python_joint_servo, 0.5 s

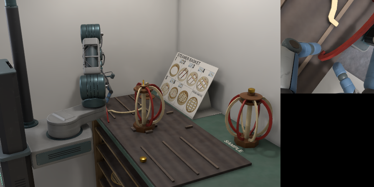R joints -15 -52 30 101 8 65 -108, 373 338 62, -6 -27 -96, -98 20 0, 40, tips 0 -30 157, 124 0 139, 0 29 157, -124 0 138. Torso joints 569. Base. Camera -287 -1317 753, 45 82 -35, 87 -49 -2
arm.servo_j([-0.257, -0.909, 0.516, 1.757, 0.131, 1.139, -1.885])
arm.gripper.move(0.040)
arm.move_thumb(0.000, -0.030, 0.157)
arm.move_index(0.124, 0.000, 0.139)
arm.move_middle(0.000, 0.029, 0.157)
arm.move_ring(-0.124, 0.000, 0.138)
torso.move(0.569)
base.move(0.000, 0.000, 0.000)

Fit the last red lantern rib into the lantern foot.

arm.servo_j([-0.257, -0.901, 0.520, 1.755, 0.123, 1.139, -1.863])
arm.gripper.move(0.027)
arm.move_thumb(0.000, -0.023, 0.157)
arm.move_index(0.123, 0.000, 0.139)
arm.move_middle(0.000, 0.021, 0.157)
arm.move_ring(-0.124, 0.000, 0.139)
